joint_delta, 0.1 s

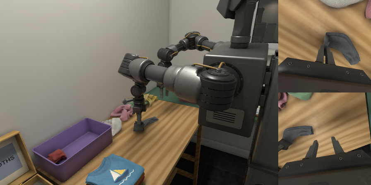R joints 102 38 -113 110 -72 4 -5, 493 -273 162, 0 0 -100, -25 -97 -1, 45. L joints 94 -11 -124 70 -61 15 12, 533 -11 76, -1 5 -100, 32 -95 -5, 7. Torso joints 757. Base. Camera -29 792 662, 53 -76 -37, -83 -55 -4

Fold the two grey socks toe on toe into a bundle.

R501500500500500501500500 L499477494466499518464501 B500500500
